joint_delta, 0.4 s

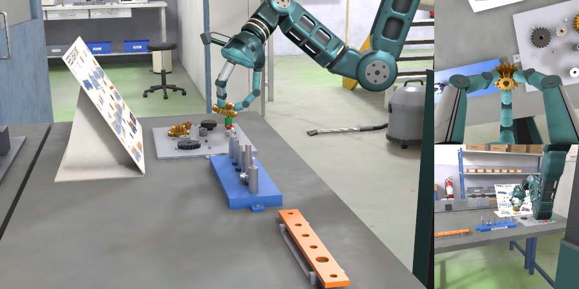R joints 32 9 121 38 -89 124, 473 -157 141, 32 -13 -94, -82 -53 -21, 27, tips 0 -21 151, 18 11 151, -20 11 151. Torso joints 779. Camera 1050 1047 429, -40 -87 -28, -91 42 -2

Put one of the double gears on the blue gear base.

R345511504463506578485t500512495i485489491m512492494
